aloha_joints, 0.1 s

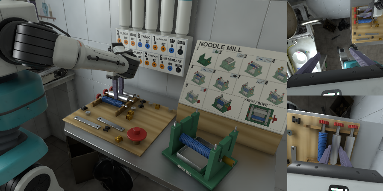R joints 66 15 -75 63 -114 87 -42, 551 -104 43, -1 0 -100, 100 -5 -1, 33. L joints 132 55 -95 116 -54 105 -115, 331 230 406, 0 0 -100, 0 -100 0, 128. Torso joints 401. Base. Camera -250 -695 578, 77 42 -47, 49 -87 2
[2.311, 0.958, -1.663, 2.028, -0.951, 1.833, -2.005, 1.00, 1.151, 0.269, -1.303, 1.106, -1.992, 1.520, -0.732, 0.26, 0.401, 0.000, 0.000, 0.000]

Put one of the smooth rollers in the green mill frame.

[2.312, 0.958, -1.663, 2.030, -0.950, 1.833, -2.003, 1.00, 1.197, 0.315, -1.281, 1.195, -1.957, 1.590, -0.701, 0.18, 0.401, 0.000, 0.000, 0.000]
